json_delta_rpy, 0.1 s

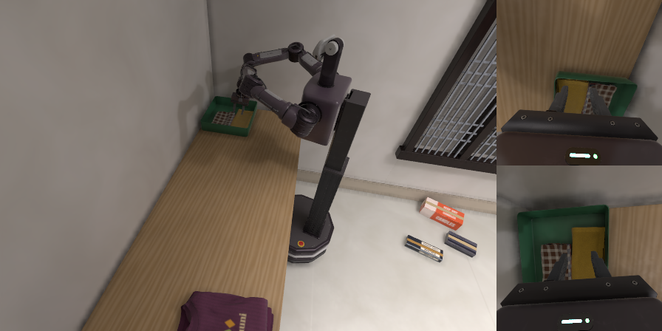R 655 -301 223, 23 -24 -94, -93 -33 -15, 45. L 572 -65 227, 16 1 -99, 93 33 16, 43. Base. Camera -130 1166 1145, 32 -63 -70, -88 -47 2

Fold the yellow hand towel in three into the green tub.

{"right": {"position": {"x": -0.8, "y": 0.7, "z": 0.6}, "rotation": {"roll": -0.1, "pitch": -0.1, "yaw": 0.0}}, "left": {"position": {"x": -0.9, "y": 0.8, "z": 0.4}, "rotation": {"roll": -0.1, "pitch": -0.1, "yaw": 0.0}}, "base": {"forward": -20.8, "left": 16.8, "turn_left": 2.0}}
